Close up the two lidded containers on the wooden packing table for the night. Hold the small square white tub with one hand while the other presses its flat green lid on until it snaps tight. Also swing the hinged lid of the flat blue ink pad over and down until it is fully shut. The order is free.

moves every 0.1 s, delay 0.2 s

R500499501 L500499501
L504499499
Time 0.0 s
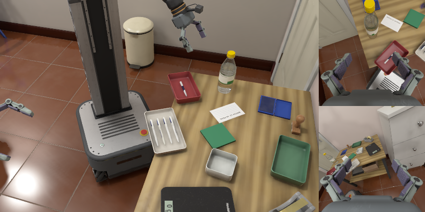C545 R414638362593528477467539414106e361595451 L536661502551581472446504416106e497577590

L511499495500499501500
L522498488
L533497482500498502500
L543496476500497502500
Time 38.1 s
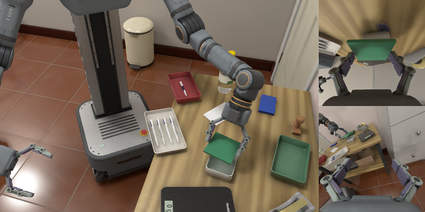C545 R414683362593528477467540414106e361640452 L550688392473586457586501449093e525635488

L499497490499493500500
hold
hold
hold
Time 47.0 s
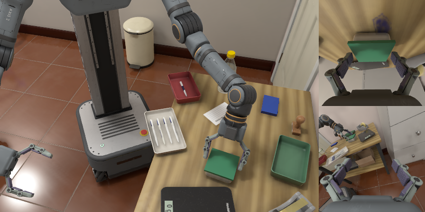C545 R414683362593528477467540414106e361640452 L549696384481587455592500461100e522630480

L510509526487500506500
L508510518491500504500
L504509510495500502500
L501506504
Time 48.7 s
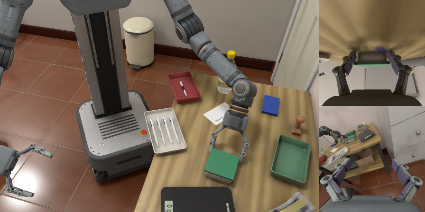C545 R414683362593528477467540414106e361640452 L554702395474575439592500461086e526640497

hold
R507498504503500499474 L500492501
R515496507507500497500 L499483501
R526495511512499494500 L496471502
R534494514515499493500 L489462503
R540493515518499492500 L474461506
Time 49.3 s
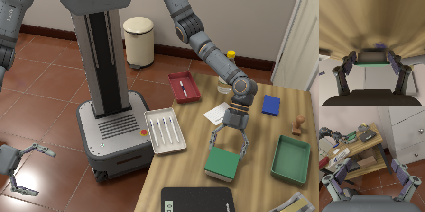C545 R417682363594527479468545417100e361640452 L554699395474575439592500461086e526641498

R541492516519499492500 L460465508
R540492516519499492500 L449470511
R540493516519498492500 L444473511
R541493516519497492500 L443475512
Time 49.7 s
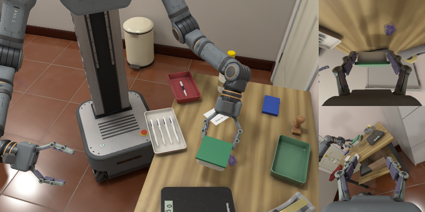C545 R433680369597521486476568431080e368644454 L541684398475575439592499461086e520647506

R542493516519497493500 L444477512
R542492517519497494500 L449479511
R542492517519497494500 L455482509
R542492517519496494500 L467486507
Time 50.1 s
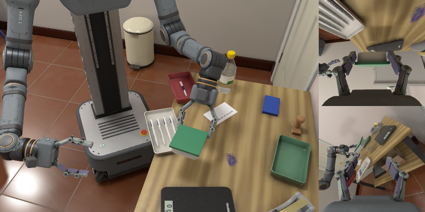C545 R446678374599515493483583447080e375647455 L524677401475575438592499461086e511651510

R542493516519495494500 L478490505
R543493516519495495500 L488495503
R543492517519495496500
R545492518520495496500
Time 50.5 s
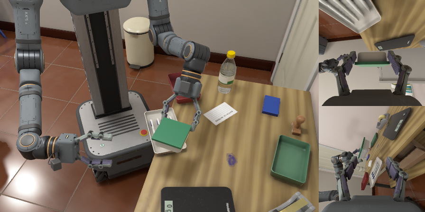C545 R462676380600508501492594468080e384649455 L512672403475575439592499461086e499654511

R546492517519495496500
R549494515515495497500
R549494512511496498500
R548496510506498499500
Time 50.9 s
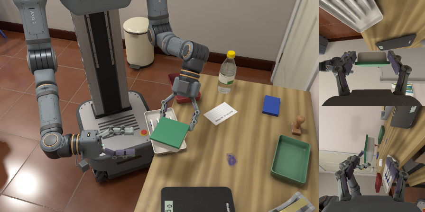C545 R479673386600502509499600492080e395649455 L512672404474575439592500461086e497654511

R544498508
R539498506
R534498505
R526498504
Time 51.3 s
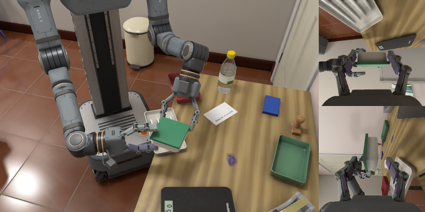C545 R496673390599500512500600500080e407646453 L512672404474575439592500461086e497654511

R519497502
R510498502
R503498501500500500500
hold
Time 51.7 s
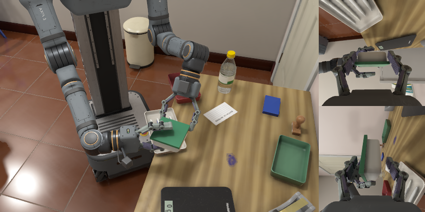C545 R506672391599500512500600500080e414643452 L512672404474575439592500461086e498654511

R499498501500500500460
R499499501500500500460
R500499501500500500460
R500499501500500500460
R499498501500500500460
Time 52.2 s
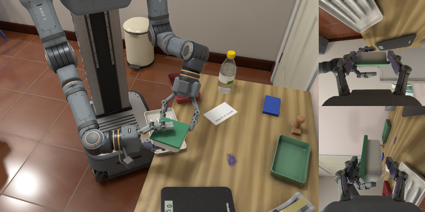C545 R506672391599500512500600500075e415642452 L512672404474575439592500461086e498654511

R499499501500500500471
hold
hold
hold
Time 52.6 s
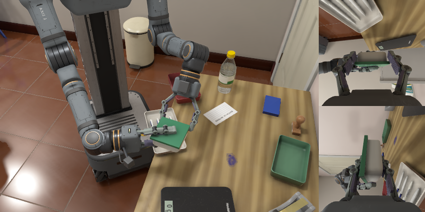C545 R506672391599500512500600500038e415642452 L512672404474575439592500461086e498654511

hold
hold
hold
hold
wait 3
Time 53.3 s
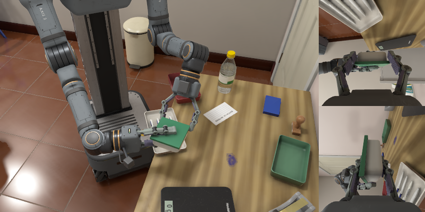C545 R506672391599500512500600500036e415642452 L512672404474575439592500461086e497654511

hold
hold
hold
hold
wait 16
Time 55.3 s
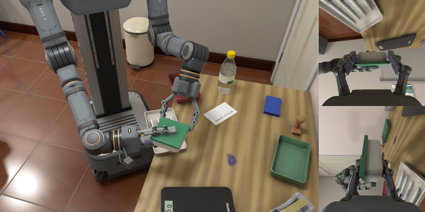C545 R506672391599500512500600500036e415642452 L512672404474575439592500461086e497654511

hold
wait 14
R499501501
R499504501
hold
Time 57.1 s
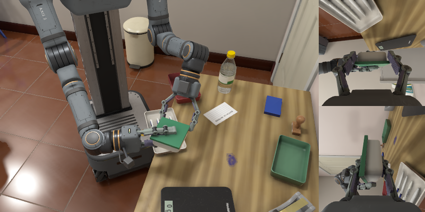C545 R506672391599500512500600500036e415642452 L512672404474575439592500461086e497654511

L499497500499500501500
R499499500
R499496501
R499496501
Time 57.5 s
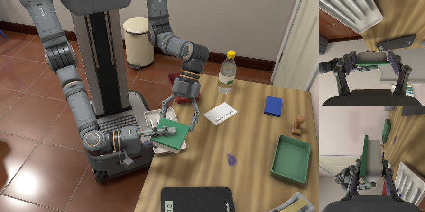C545 R506673391599499512501600500036e415642451 L512673403475575439592500461086e497654510

hold
hold
hold
L500499501
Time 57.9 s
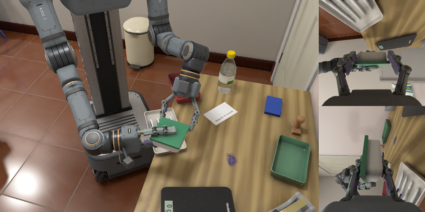C545 R506672391599500512500600500036e415642451 L512672403474574438592500461086e498654511

hold
hold
hold
hold
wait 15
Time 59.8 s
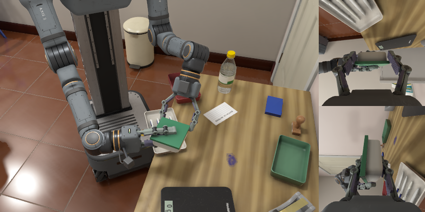C545 R506672391599500512500600500036e415642451 L512672403474574438592500461086e498654511

hold
hold
hold
hold
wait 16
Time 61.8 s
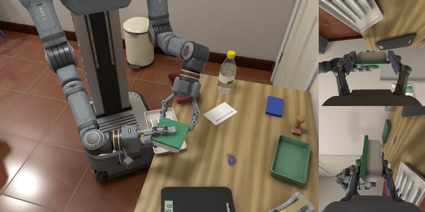C545 R506672391599500512500600500036e415642451 L512672403474574438592500461086e498654511

hold
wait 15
R499499501500500500526
hold
hold
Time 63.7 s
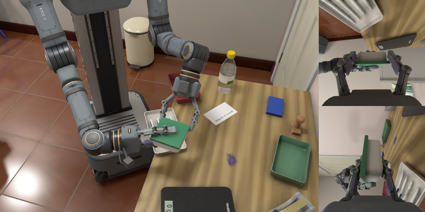C545 R506672391599500512500600500036e415642451 L512672403474574438592500461086e498654511

hold
R499498501
hold
hold
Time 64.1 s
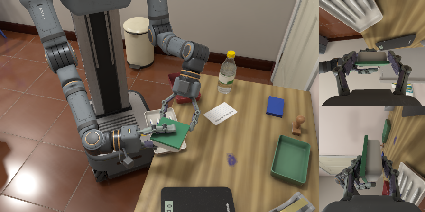C545 R506672391599500512500600500061e415642451 L512672403474574438592500461086e498654511

hold
R494499501
R485499500
R472499498
R459498496
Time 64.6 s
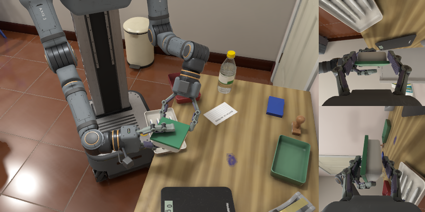C545 R505672391599500512500600500062e414643452 L512672403474574438592500461086e498654511

R451499496
R448499496
R455499496 L503501500
R467498497 L510503499
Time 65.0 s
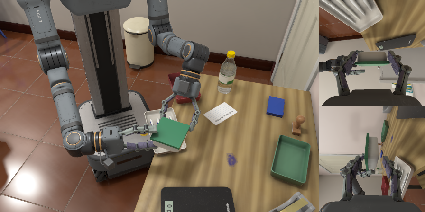C545 R490672389599500511500600500062e406646454 L512672403474574438592500461086e498654511

R480499499 L522508496
L535513494
L546518492
L553521490
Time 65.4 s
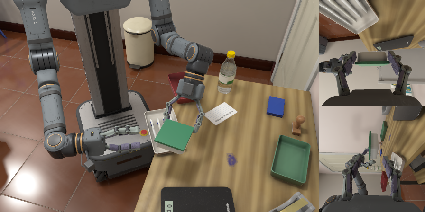C545 R479672387599500512500600500062e398648455 L517674402474574439592500461086e501653511

L557522490
L559523490
L556525490
L551529491
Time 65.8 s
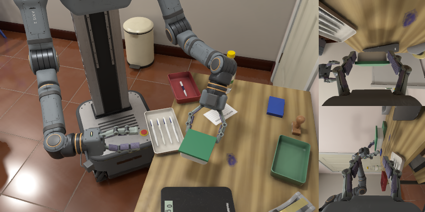C545 R479672387599500512500600500062e397648455 L536682399473574439592501460086e516649508

L538533493
L521535497
L508532500
L500524501
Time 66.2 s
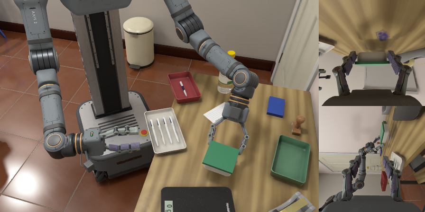C545 R479672387599500512500600500062e397648455 L553694395473574438592501460086e526642500

L498514501
hold
L499501501501500500515
L499499501501500500500
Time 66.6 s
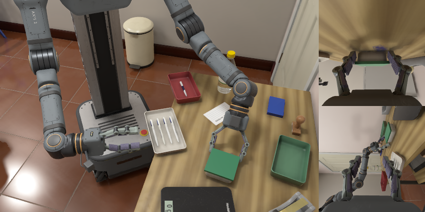C545 R479672388599500512500600500062e397648455 L554702395474574438592500461086e526640497

hold
hold
hold
hold
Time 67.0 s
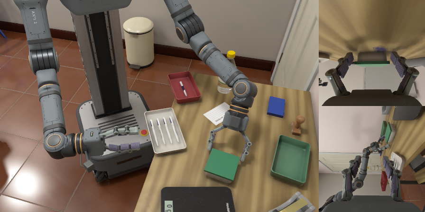C545 R479672387599500512500600500062e397648455 L554702395474575439592500461101e526640497

L498498498501500499500
L496495493503500499500
L494492487505500498500
L492489483507500497500
L490488480508500496500
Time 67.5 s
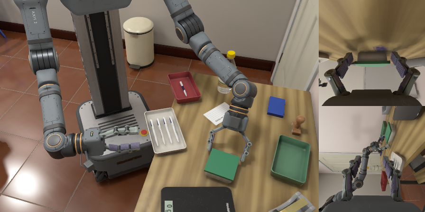C545 R479672387599500512500600500062e397648455 L553702394474576440592500461101e525639494

L490486479509500496500
L490488481508500496500
L492490485507500497500
L495493491504500498500
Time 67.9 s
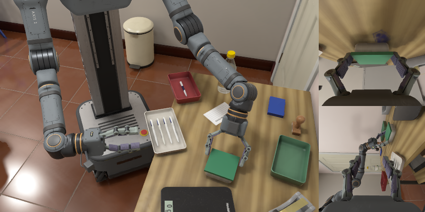C545 R479672387599500512500600500062e397648455 L551698387477582447592500461101e523635486

L497495496
hold
L499498501
hold
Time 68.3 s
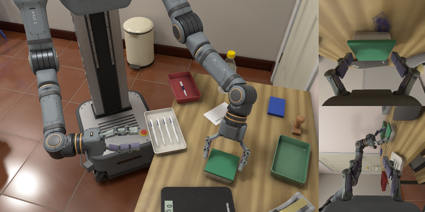C545 R479672387599500512500600500062e397648455 L549696383479586453592500461101e522630480

L500498501500500499486
hold
hold
hold
L499499501
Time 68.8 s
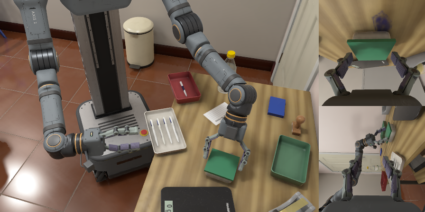C545 R479672387599500512500600500062e397648455 L549696382480586453592500461100e522630480

hold
L499497501
L499495501
L499493501
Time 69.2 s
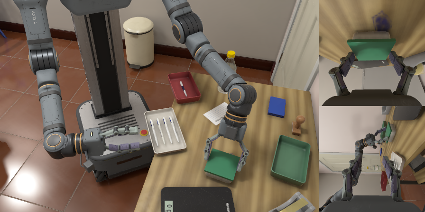C545 R479672387599500512500600500062e397648455 L549696382480586453592500461093e522630480

L499492502
L500493502
hold
hold
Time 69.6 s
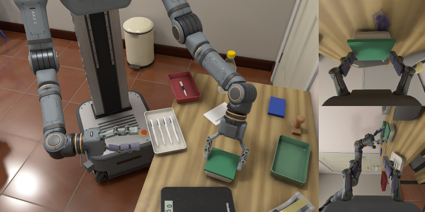C545 R479672387599500512500600500062e397648455 L549694383480586453592500461093e522631480

L499498501
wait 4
R499498501 L498498501
hold
hold
R499498501
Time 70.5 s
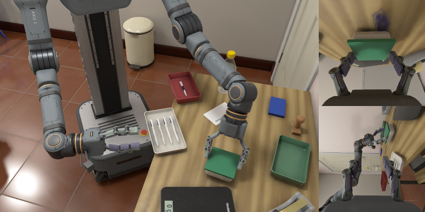C545 R479672387599500512500600500062e397648455 L549693383480586453592500461093e522631481

hold
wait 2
L499501501
L499504501
L499506501
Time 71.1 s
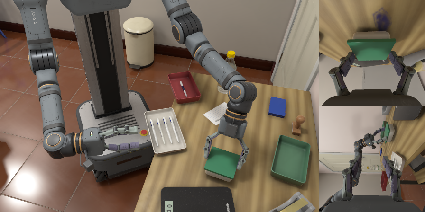C545 R479672387599500512500600500062e397648455 L549693383480586453592500461093e522631481

L500505501
hold
L500500501500500500513
hold
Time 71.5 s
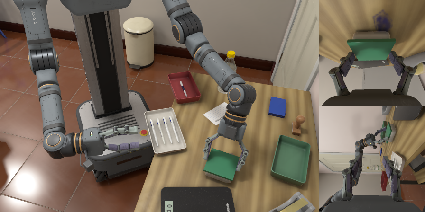C545 R479672387599500512500600500062e397648455 L549696382480586453592500461093e522630480

hold
L499498501
hold
hold
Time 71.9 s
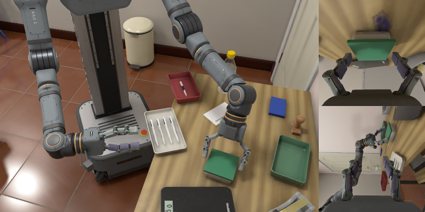C545 R479672387599500512500600500062e397648455 L549696382480586453592500461106e522630480

L499497501
L499491501
L499483501
L500479502
L501480503
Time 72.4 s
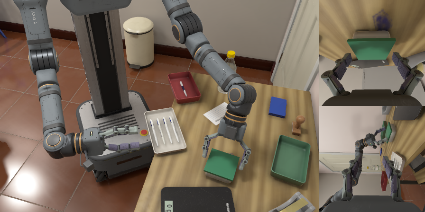C545 R479672387599500512500600500062e397648455 L548695382480586453592500461106e522630480

L505486507500502498500
L511491512500505495500
L520494520501510491500
L526495527501513487500
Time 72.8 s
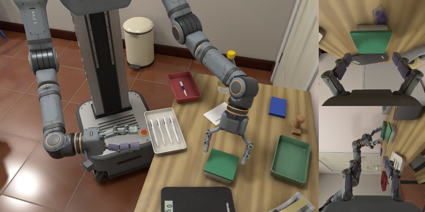C545 R479672388599500512500600500062e397648455 L549688383481586453592499460106e522632482

L531495531501514486500
L532495532501515485500
L533495531502515485500
L532496531503516485500
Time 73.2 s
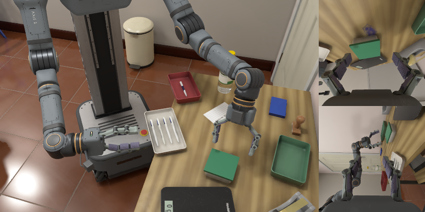C545 R479672387599500512500600500062e397648455 L558687392487589456584487448106e525635488

L532497531504515486500
L531498531504516486500
L531499531504516487500
L531500531504516487500
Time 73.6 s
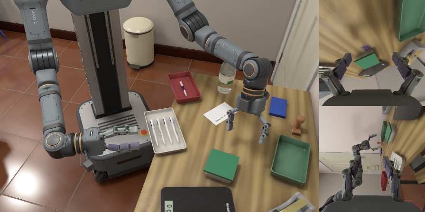C545 R479672387599500512500600500062e397648455 L571685404496592462566474430106e531636497

L532501531505516487500
L531502531506516487500
L531503530506516487500
L530504530506516488500
